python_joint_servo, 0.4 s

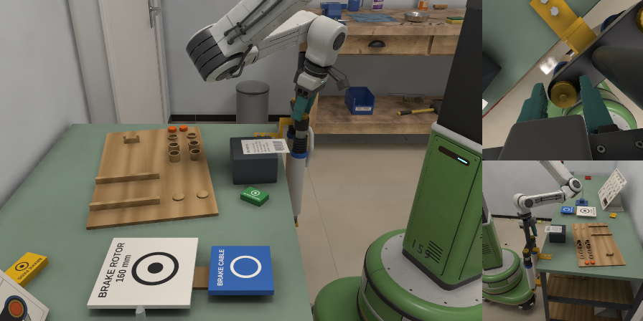R joints 35 51 110 121 -34 -99 -103, 243 -308 108, 13 -20 -97, -84 -55 0, 41. Torso joints 596. Base. Camera 840 590 558, -36 -79 -49, -91 42 0
arm.servo_j([0.616, 0.893, 1.920, 2.112, -0.591, -1.723, -1.793])
arm.gripper.move(0.041)
torso.move(0.596)
base.move(0.000, 0.000, 0.000)

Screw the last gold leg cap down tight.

arm.servo_j([0.625, 0.899, 1.918, 2.111, -0.597, -1.724, -1.796])
arm.gripper.move(0.020)
